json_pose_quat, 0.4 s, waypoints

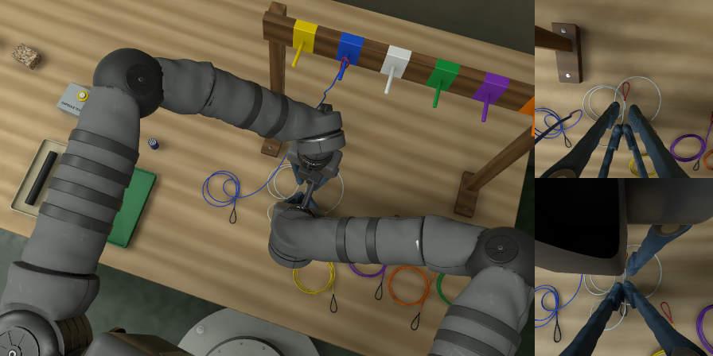R 468 44 37, 50 12 -86, 24 -97 0, 0. L 514 50 48, -3 0 -100, 3 -100 0, 17. Camera 178 -36 1142, 26 15 -95, 44 -90 -2
{"right": {"position": [0.468, 0.044, 0.037], "rotation": [0.032, -0.957, -0.118, -0.264], "gripper": 0.000}, "left": {"position": [0.514, 0.050, 0.048], "rotation": [0.001, -1.000, -0.013, 0.016], "gripper": 0.017}}

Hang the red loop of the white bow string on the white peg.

{"left": {"position": [0.510, 0.051, 0.020], "rotation": [0.000, -0.999, -0.038, 0.016]}}
